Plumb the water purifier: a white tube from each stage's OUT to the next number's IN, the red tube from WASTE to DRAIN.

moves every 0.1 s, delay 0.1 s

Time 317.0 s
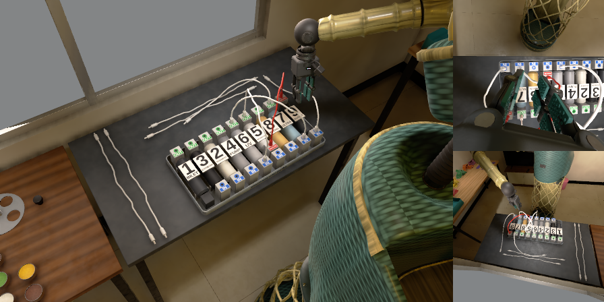C555 R568750484507595469403500477029e679660476

R442483519475515496500e440526511
R442490519477516498500e442531508
R458496514484512499500e459525504
R482499506493505500500
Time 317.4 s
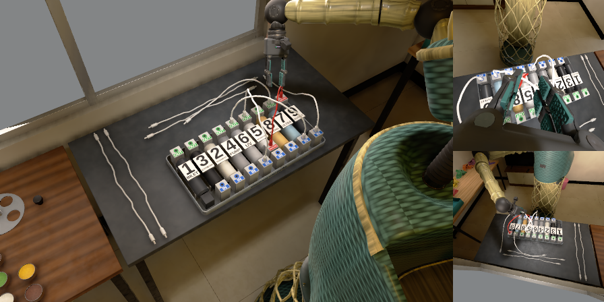C555 R544743493501578437400500498032e653670482

hold
hold
hold
hold
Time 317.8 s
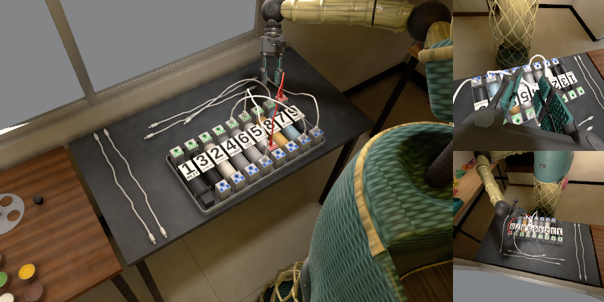C555 R543742494500576435400500500032e649673482

hold
R499501500
hold
hold
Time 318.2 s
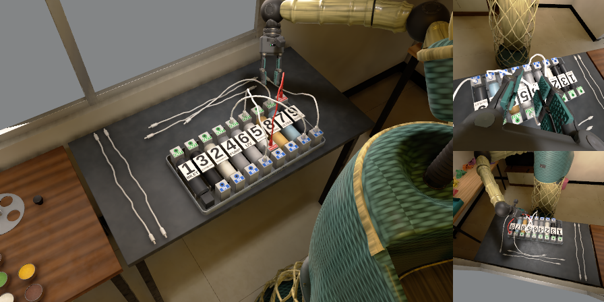C555 R542743494500576435400500500032e648674482

hold
hold
hold
R502499500500501500500 B500500501
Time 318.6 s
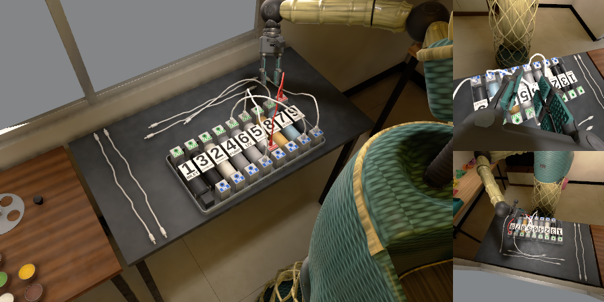C555 R542743494500576435400500500032e648674482

R502500500 B500500503
R503500500 B501500505
R503500499 B501500507
R505500500500501500500 B502500509
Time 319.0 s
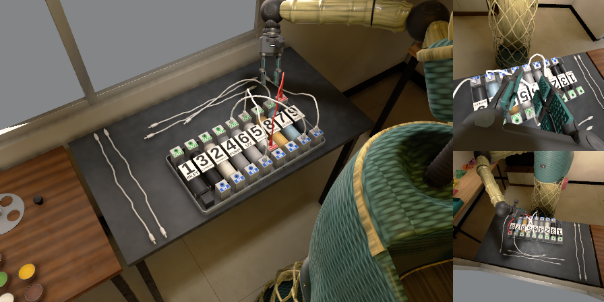C555 R541743494500576435400500500032e648673483

R508500501 B502500510
R510499502500502500500 B502500512
R512499502500502500500 B502500514
R514499502500502500500 B502500515
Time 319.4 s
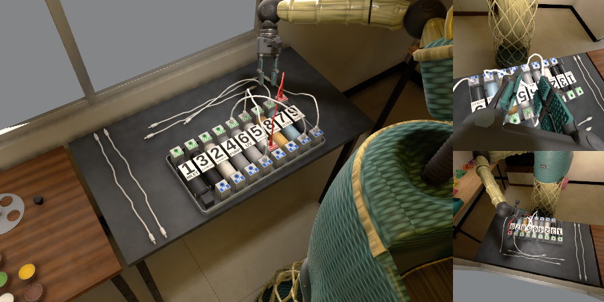C555 R539743493500576435400500499032e647673485

R516500503500503500500e520502500 B503500516
R518500503500503500500 B503500518
R520500504500503500500 B503500519
R521499504500503500500 B503500520
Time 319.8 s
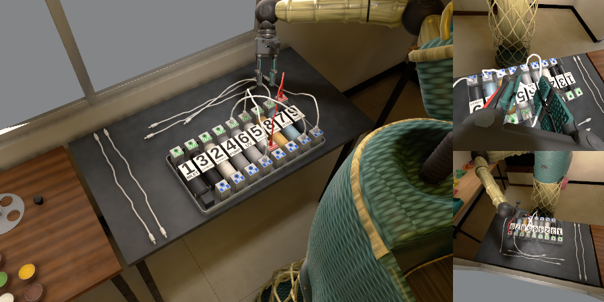C555 R538743492501576435400500498032e647673488

R522499504500504500500e526499499 B504500521
R524500504500504499500e527501499 B504500522
R526501506500504499500 B504500523
R526500506499504500500 B504500523
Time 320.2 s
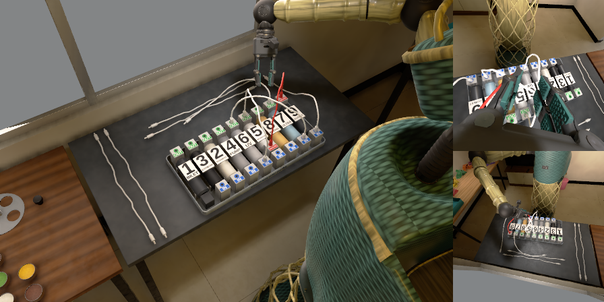C555 R537743492502576435400500498032e647672493

R526499505499504500500 B504500524
R527500505500505500500e531499498 B504500524
R528500506500505500500e532501498 B504500524
R530500507500504500500e534500497 B504500524
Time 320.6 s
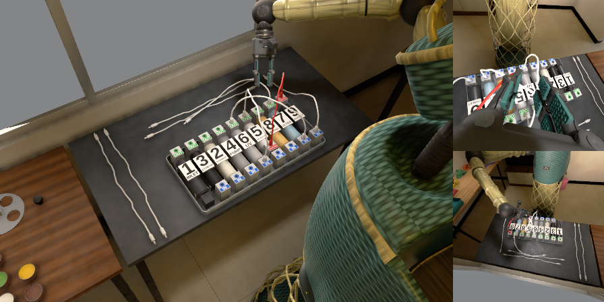C555 R536743492501576435400500498032e647671497

R529499506500504500500e532499497 B504500524
R528499506500505500500e531499497 B504500524
R528499505500505499500e531501497 B504500524
R528500505500505499500 B504500523
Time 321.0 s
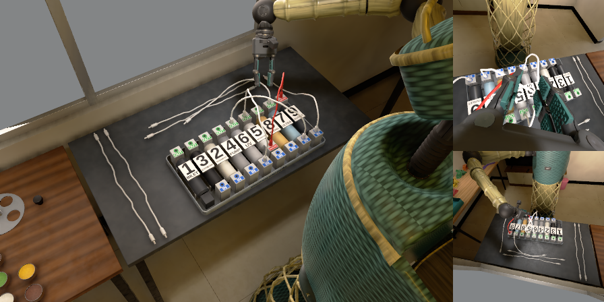C555 R536743492501576435400500497032e648671501

R528500506500504500500 B503500522
R528500507500504500500 B503500521
R527500506500504500500 B504500520
R525499505500504500500e528503496 B504500519
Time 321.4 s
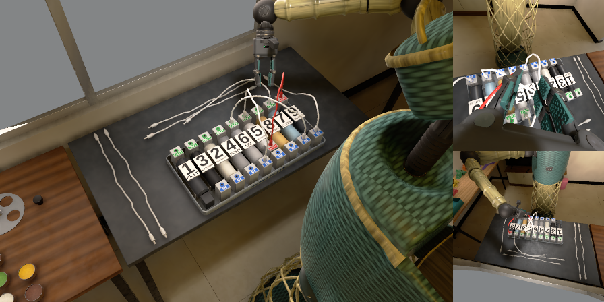C555 R537743492501576435400500498032e649670505

R523499506500504500500 B503500518
R523500505500504500500 B502500517
R522499504500504500500 B502500515
R520499504500503499500 B502500514
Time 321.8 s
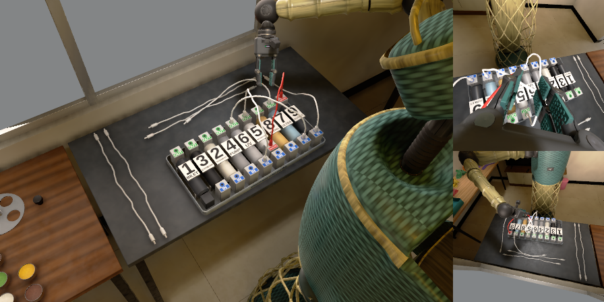C555 R538743493501576435400499498032e651671507

R517500504500503499500 B502500512
R515500504e518505497 B502500510
R515499503500502500500e516505497 B502500509
R513500502500502500500 B501500507
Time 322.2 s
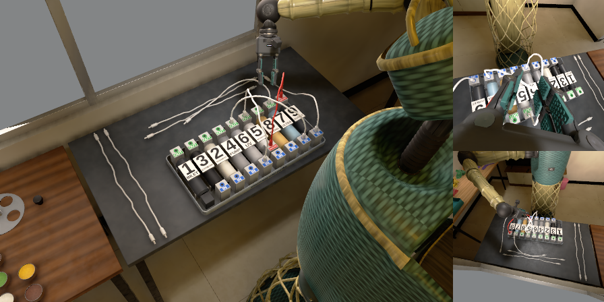C555 R539743493501576435400500499032e653671508

R510500502500502500500 B501500505
R508499502 B501500503
R506499501500501500500
R504500501
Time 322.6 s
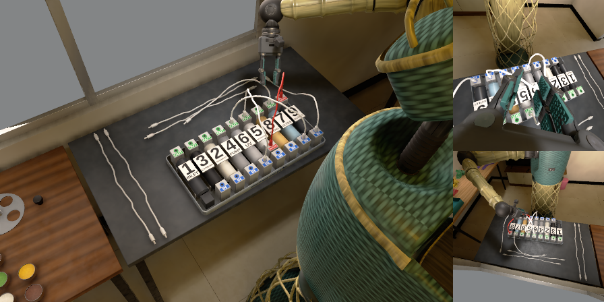C555 R541743494500576435400500500032e655671508

R503500501500501500500
R502499500
R501499500
hold
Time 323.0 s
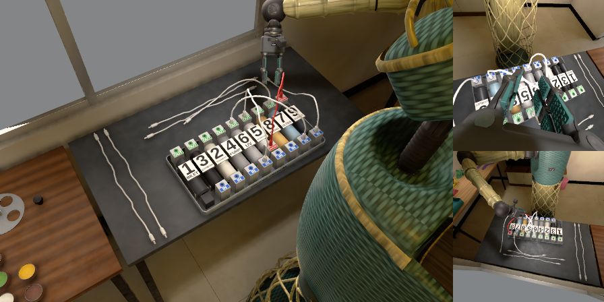C555 R543743494499576435400500501032e657671508

hold
R475501506492506500500
R451504513484513501503e462515509
R442513517482515502503e459525509
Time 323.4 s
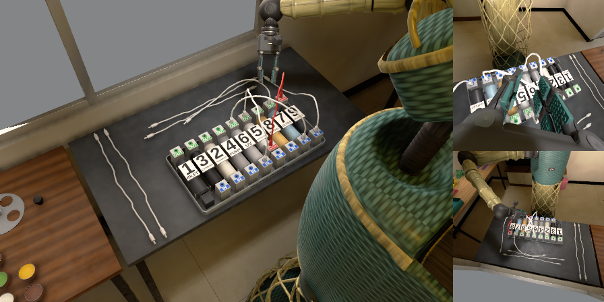C555 R536743496494570429400500508032e654672509

R447521517485514502500e462529507
R454529515488513503500
R458536512490513503500
R458541512492513503500
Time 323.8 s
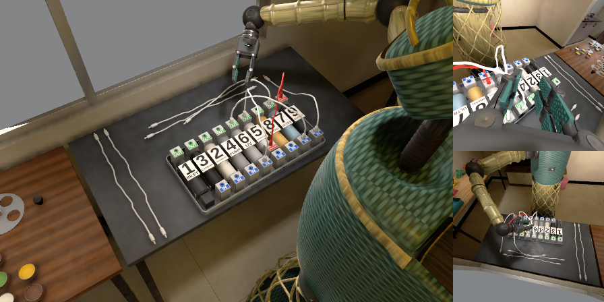C555 R515753504477553419404500527035e636683512

R457542512494513503503e471537499
R458543512495513503500
R460542512495513503500
R459541512496514503500
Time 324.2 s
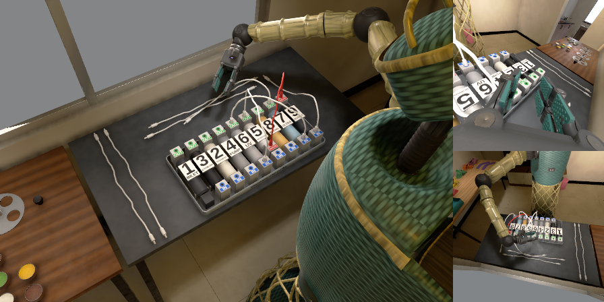C555 R496771510461544419410500544038e622698512

R458543511497514502503e471536491
R458543510498513501500e469536489
R460543510499513501500e468534488
R464542509500512501500e469532487
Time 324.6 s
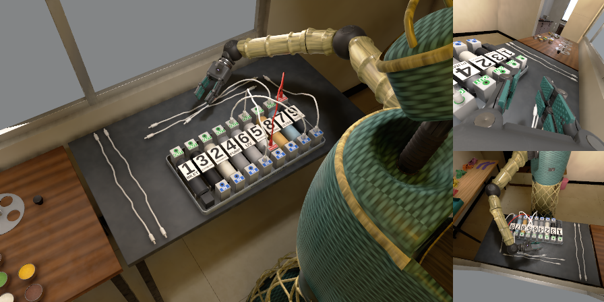C555 R479789516446539426419501559041e608713508

R469539508500510501500e472530485
R478534505500507501500
R487529503500505500503
R494520501501503500500
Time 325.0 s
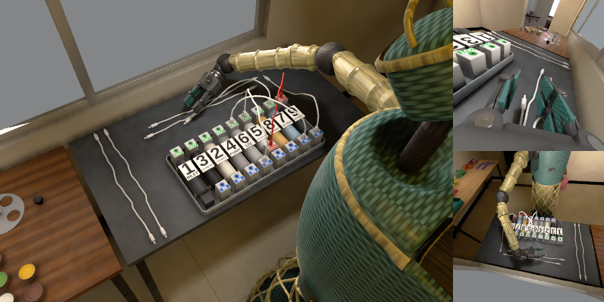C555 R467805519437538432427500568041e594726502

R498512500
hold
hold
hold
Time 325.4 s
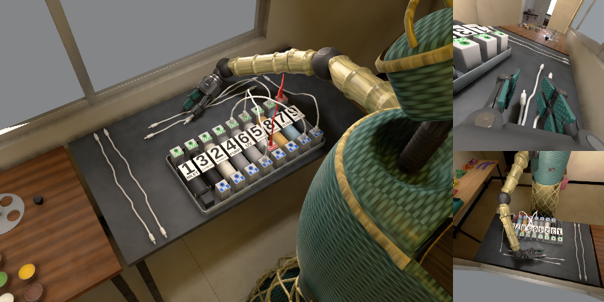C555 R466809519436538434428500570044e591730500

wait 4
R501499499
hold
hold
hold
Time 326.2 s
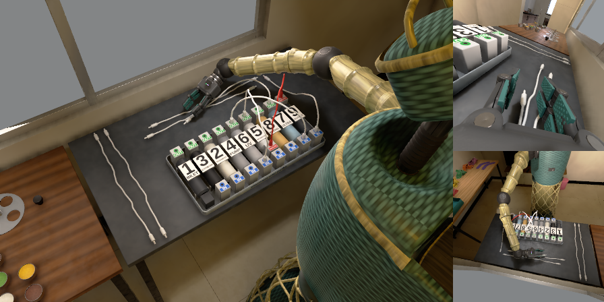C555 R466809519436538434428500570044e592730500

R497507498500498500489
R496514496500496500480
R495519494500495499500
R497519495500496499500
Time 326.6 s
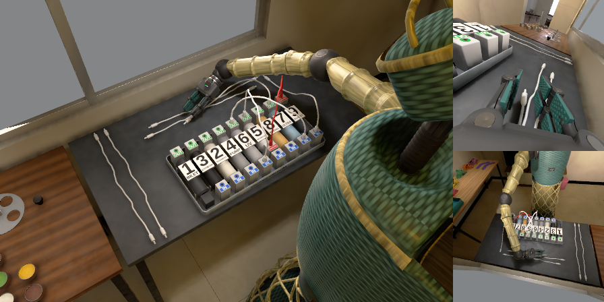C555 R466812518438538432426500567025e588732498

R500514495500498500500
R504508496
R506504496
R507505495
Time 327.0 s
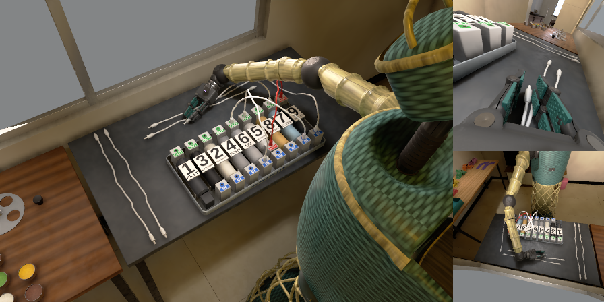C555 R465818517440538430424500565025e583736495

R506507495
R504509496
hold
hold
